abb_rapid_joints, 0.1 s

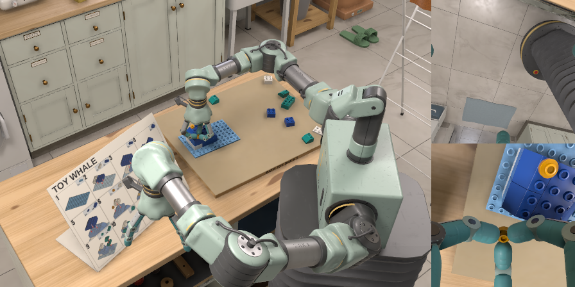R joints 96 59 -98 99 -120 105 -20, 490 -359 980, 0 1 -100, -89 -46 0, 10, tips 0 -13 132, 12 7 132, -11 6 132. L joints 123 36 -102 86 -108 124 -84, 507 220 1199, 0 0 -100, 0 -100 0, 142, tips 0 82 147, 71 -41 147, -71 -41 147. Torso joints 388. Base. Camera 300 1015 2253, 7 -73 -68, -99 -10 1
T_ROB_R: MoveAbsJ [96.2,59.1,-97.6,99.1,-120.1,105.0,-20.5], vmax, fine, tool0;
T_ROB_R: g_MoveTo 10.2;
T_ROB_R: Set_thumb [0.0,-12.8,131.8];
T_ROB_R: Set_index [12.1,6.6,131.9];
T_ROB_R: Set_middle [-11.0,6.4,131.8];
T_ROB_L: MoveAbsJ [123.1,36.3,-101.8,86.3,-107.6,124.1,-83.9], vmax, fine, tool0;
T_ROB_L: g_MoveTo 142.1;
T_ROB_L: Set_thumb [0.0,82.0,146.6];
T_ROB_L: Set_index [71.1,-41.1,146.5];
T_ROB_L: Set_middle [-71.1,-41.0,146.5];
Set_torso [387.8];
Set_base [0.0,0.0,0.0];

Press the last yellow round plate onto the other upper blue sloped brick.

T_ROB_R: MoveAbsJ [96.7,61.0,-98.5,96.4,-120.0,105.0,-25.3], vmax, fine, tool0;
T_ROB_R: g_MoveTo 0.0;
T_ROB_R: Set_thumb [0.0,-11.1,130.8];
T_ROB_R: Set_index [8.7,4.1,129.7];
T_ROB_R: Set_middle [-8.2,4.4,129.6];
T_ROB_L: MoveAbsJ [123.0,36.3,-101.9,86.2,-107.6,124.1,-83.9], vmax, fine, tool0;
